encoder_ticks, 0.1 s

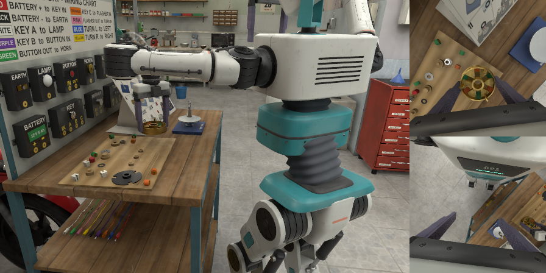R joints 150 15 -100 88 -33 98 -107, 305 -21 1222, 0 0 -100, 0 100 0, 128. L joints 105 76 -107 109 93 -86 44, 407 397 901, 0 0 -100, 22 -98 0, 97. Torso joints 334. Base. Camera -633 664 1264, 85 -40 -36, -42 -91 1
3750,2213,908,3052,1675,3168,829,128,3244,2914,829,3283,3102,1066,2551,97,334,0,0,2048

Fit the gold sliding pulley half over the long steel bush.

3750,2214,908,3054,1674,3167,829,128,3302,2842,828,3259,3153,1029,2618,88,334,0,0,2048
